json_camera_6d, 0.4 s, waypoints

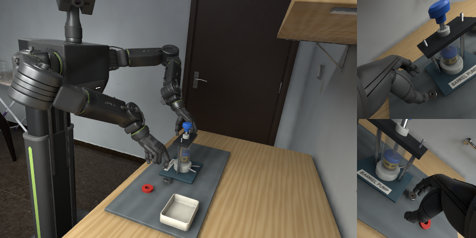R -78 157 857, -4 89 45, 94 18 -28, 47, tips 13 10 104, 20 69 105, 5 69 105, -9 34 55, -18 33 49. L 24 68 1035, -15 98 12, -92 -18 36, 47, tips 12 -10 104, 20 -69 105, 5 -69 105, -8 -34 55, -18 -33 50. Base. Camera 503, 10 -94 -32
{"right": {"position": [-0.078, 0.157, 0.857], "rotation": [0.328, -0.409, 0.852, 0.944, 0.181, -0.277], "gripper": 0.047, "thumb": [0.013, 0.010, 0.104], "index": [0.020, 0.069, 0.105], "middle": [0.005, 0.069, 0.105], "ring": [-0.009, 0.034, 0.055], "little": [-0.018, 0.033, 0.049]}, "left": {"position": [0.024, 0.068, 1.035], "rotation": [-0.374, 0.059, -0.926, -0.915, -0.185, 0.358], "gripper": 0.047, "thumb": [0.012, -0.010, 0.104], "index": [0.020, -0.069, 0.105], "middle": [0.005, -0.069, 0.105], "ring": [-0.008, -0.034, 0.055], "little": [-0.018, -0.033, 0.050]}, "base": [0.000, 0.000, 0.000]}

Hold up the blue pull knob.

{"right": {"position": [-0.095, 0.103, 0.923], "rotation": [0.222, -0.202, 0.954, 0.968, 0.163, -0.190], "gripper": 0.047, "thumb": [0.013, 0.010, 0.104], "index": [0.020, 0.069, 0.105], "middle": [0.005, 0.069, 0.105], "ring": [-0.009, 0.034, 0.055], "little": [-0.018, 0.033, 0.049]}, "left": {"position": [0.038, -0.030, 0.986], "rotation": [-0.516, 0.120, -0.848, -0.853, -0.164, 0.496], "gripper": 0.047, "thumb": [0.012, -0.010, 0.104], "index": [0.020, -0.068, 0.105], "middle": [0.005, -0.069, 0.105], "ring": [-0.008, -0.034, 0.056], "little": [-0.018, -0.033, 0.049]}, "base": [0.000, 0.000, 0.000]}
